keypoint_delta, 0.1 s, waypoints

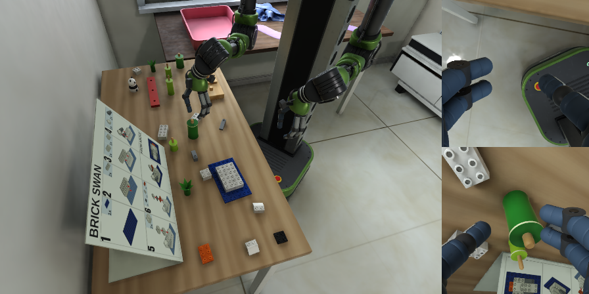R -81 619 701, -6 96 -29, 77 -14 -63, 45, tips 0 -31 145, 12 30 146, -12 31 146. L 247 634 626, -23 96 -17, -36 8 93, 42, tips 0 30 146, 12 -29 147, -12 -29 147. Base. Camera 1464, 2 76 65, 100 -2 0

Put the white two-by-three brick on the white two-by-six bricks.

R489520522512506532523513546t500500500i500500500m500500500 L500500500498501503501500495t500500500i500500500m500500500 B500500500
